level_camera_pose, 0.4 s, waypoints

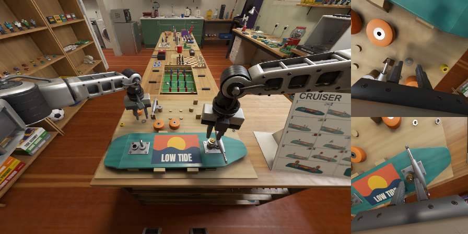R 137 344 250, 0 100 0, 98 0 -22, 25. L -171 423 426, 0 100 0, -98 0 -21, 35. Base. Head 0 45. Camera 467, 0 71 71, 100 0 0
R534586313500600500598500478025 L457606357500600500402500479035 B500500500 E500500

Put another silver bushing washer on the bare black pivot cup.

L458612357 E499500
